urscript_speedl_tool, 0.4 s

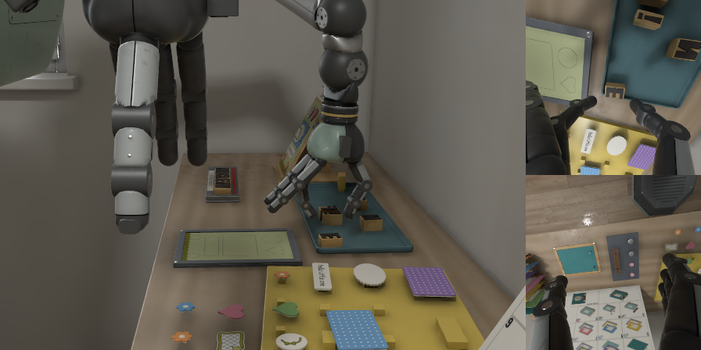R -73 107 403, 0 100 0, -1 0 100, 126, tips 0 -75 145, 23 74 147, 0 74 147, -23 74 147. L 115 325 979, -5 100 0, 98 5 17, 45, tips 0 32 145, 23 -100 131, 0 -31 147, -23 -102 129. Base. Camera 398, 0 26 96, 100 -1 0

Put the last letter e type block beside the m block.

speedl(in_tool([0.000, 0.000, 0.000, 0.00, 0.00, 0.00]), a=5) # right
rq_move(0) # right
set_thumb([0.000, 0.000, 0.000]) # right
set_index([0.000, 0.000, 0.000]) # right
set_middle([0.000, 0.000, 0.000]) # right
set_ring([0.000, 0.000, 0.000]) # right
speedl(in_tool([-0.012, 0.005, 0.021, -0.01, -0.01, 0.04]), a=5) # left
rq_move(162) # left
set_thumb([0.000, 0.000, 0.000]) # left
set_index([0.000, 0.000, 0.000]) # left
set_middle([0.000, 0.000, 0.000]) # left
set_ring([0.000, 0.000, 0.000]) # left
set_base([0.000, 0.000, 0.000])
